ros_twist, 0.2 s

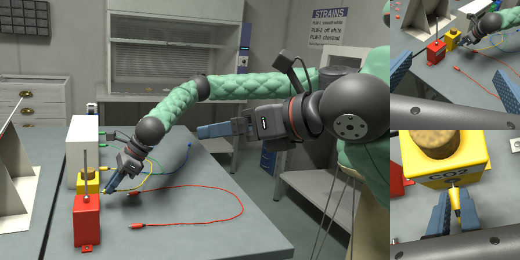R 903 -410 63, 53 -17 -83, -31 -95 0, 13. L 861 25 362, 20 -91 -37, -98 -19 -7, 110. Camera 1222 411 512, -58 -77 -28, -81 58 7

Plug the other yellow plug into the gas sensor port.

right_twist: {linear: {x: 0.036, y: -0.009, z: -0.002}, angular: {x: 0.00, y: 0.00, z: 0.00}}
right_gripper: {position: 0.000}
left_twist: {linear: {x: -0.003, y: 0.000, z: 0.002}, angular: {x: 0.00, y: 0.00, z: 0.00}}
left_gripper: {position: 0.110}
